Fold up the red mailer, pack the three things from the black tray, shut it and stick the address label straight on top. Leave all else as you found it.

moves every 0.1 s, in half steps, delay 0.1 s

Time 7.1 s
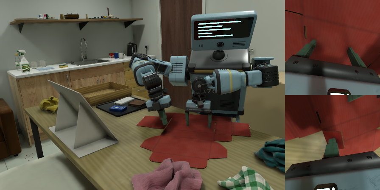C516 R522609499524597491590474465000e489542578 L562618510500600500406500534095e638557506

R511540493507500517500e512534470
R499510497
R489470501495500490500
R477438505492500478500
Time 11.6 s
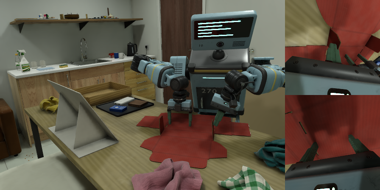C516 R541617518500600499593499464094e491544575 L572605482468594511411466531000e662559499

L458556511491500472500
L475558506491500472500
L487540502493498483500
L497510497497498497500
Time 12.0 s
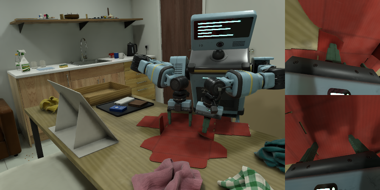C516 R541617518500600499593499464094e491544575 L562615485486599505407485533000e644560503

L508470494502500511500
L522438491508500520500e556476483
L546430482508500520500
L565442477504500512500
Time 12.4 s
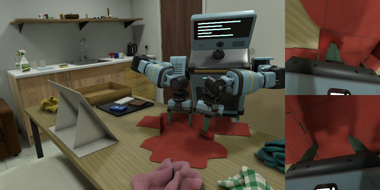C516 R541617518500600499593499464094e491544575 L564610484481598506407480532000e648558502

L570460479500500500500
R497522501 L563474490497504491500
R492520504 L542490514494514487500
R483518507 L522500541491526489500e514480503
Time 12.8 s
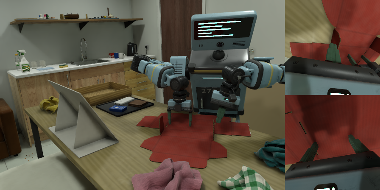C516 R541617518500600499593499464094e491544575 L578600480479597507408478533000e663554500

R468516513 L512504570488546492500e512482502
R454516516 L512506589488562492500e516490501
R450516517 L512506597487566494500e510490501
R454516518 L507510597489564494500
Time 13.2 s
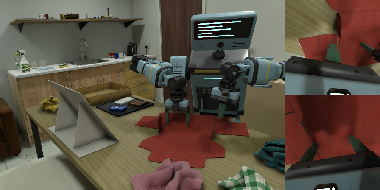C516 R536617520500600499593499464095e488544578 L583600494487599504422487562000e666551500

R463516515 L501508597492562493500
R476518509 L494512599494560494500
R488520504 L483514606496560494500e451496507
R495522503 L475518612496562492500e437492510
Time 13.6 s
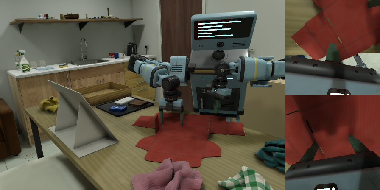C516 R530617522500600499593500464095e485545583 L584602515492600501459496591000e664550500

L469520612496564492500
L467522611498562493500
R496522501 L466524600500556494500
L467526586499548496500
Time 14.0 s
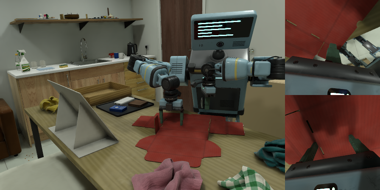C516 R530617522500600499593500464095e485544583 L577607543498600501510500600000e643550505

L470528564499536497500
L475530542501522498500
L482534521500510500500
L489538507e485512506
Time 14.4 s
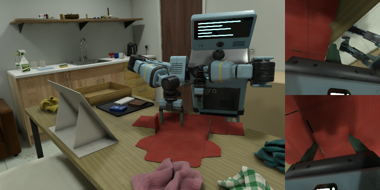C516 R530617522500600499593500464095e485544583 L572612555500600500532500595000e634553509

L494534500
L496524499
L499516497
L499510497
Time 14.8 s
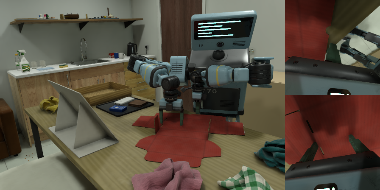C516 R530617522500600499593500464095e485544583 L571618556500600500533500594000e632555510

L499510497
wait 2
R496526501503500505500 L495508490
R496528501504500508500 L493506483501498498500
R496530501 L492504478
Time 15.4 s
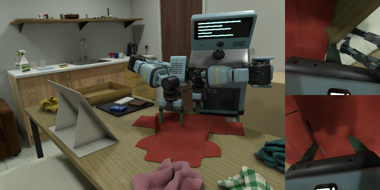C516 R530617522499600499593500464094e486544583 L571619556500600500533500594000e632556510

L494502481
R495530503 L496498486499498502500
L496494486
L494484485
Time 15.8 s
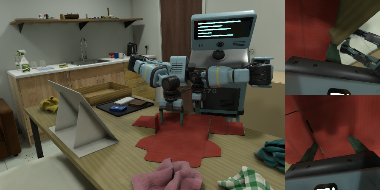C516 R530617522500600499593500464094e485544583 L570619555500600500532500595000e632556509

L493476483495500503500
L492468478488500504500
L490462473481498506500
L486460466479498512500
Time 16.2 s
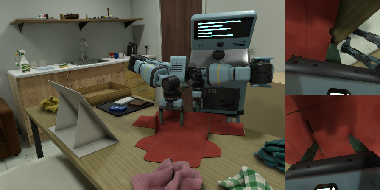C516 R530617521500600498593500463094e485544583 L570614553499600498532502595000e633553510

L483462456480498516500
L480466447484498522500e532470492
L476474439492498525500e546484482
L474482432503498528500
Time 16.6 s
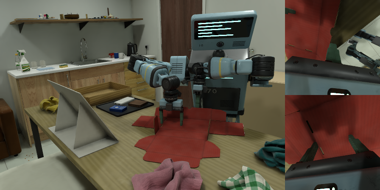C516 R530617521499600498593500463094e485544583 L568606548489598486531517594000e636546510

L474492426513500530500
L484502427519502525500
L491514427519502519500
L491532432518504510500
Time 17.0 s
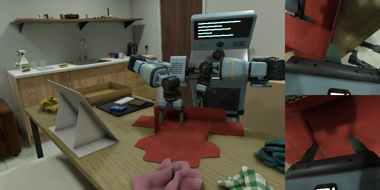C516 R530617521500600498593500463094e485544583 L564603535470595494528515595000e649552503

L488544441518504504500
L489548456515504499500
R496528505505498504500 L493542472512504496500e501528498
R496526505506498502500 L497536478e498516499
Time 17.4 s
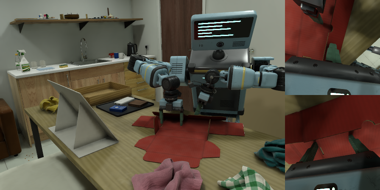C516 R530617521499600498593500463094e485544583 L562609524466594508531503595000e655562500

R498524506504498499500 L498534482501498496500e498512499
hold
hold
L498526487
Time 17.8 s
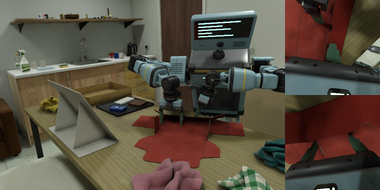C516 R530617521500600498593500463094e485545583 L561610523466593512532500595000e655563500

hold
hold
hold
hold
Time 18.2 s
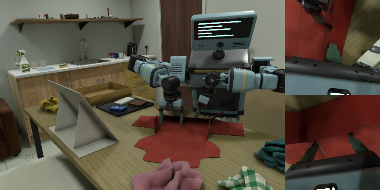C516 R530617521500600498593500463094e485545583 L561611523467594511532500595000e655563500

hold
hold
hold
hold
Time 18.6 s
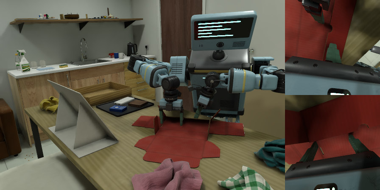C516 R530617521500600498593500463094e485545583 L561612523467594511532500595000e655564500

hold
hold
hold
hold
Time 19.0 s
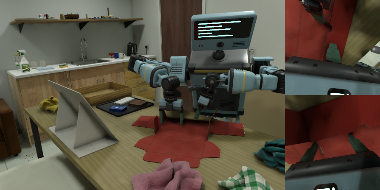C516 R530617521500600499593500463094e485545583 L561612523467594511532500595000e655564500

hold
hold
hold
hold
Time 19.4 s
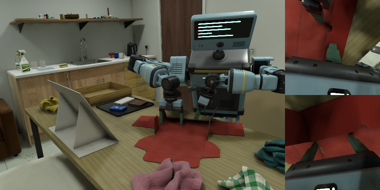C516 R530617521500600499593500463094e485545583 L561612522467594511532500595000e655564500

hold
L503484503501502498500
L508462515
L511452548497502495500
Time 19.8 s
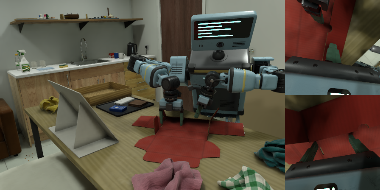C516 R530617521500600499593500463094e485545583 L562610524467594512533500595000e655563500

L520458579497498491500e482454509
L557484581504480489500e514460503
Re497514497 L598512560509460486500
L619528528513446486500
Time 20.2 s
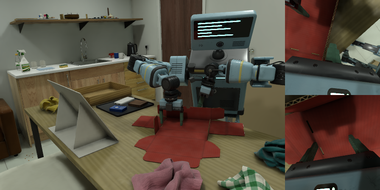C516 R530617521500600499593500463094e486544583 L571603538472596509523498597000e654555501

L620532502516440489500
L594524471521440501500
L565518446524444510500e623532504
L531510426523446508500e592524508
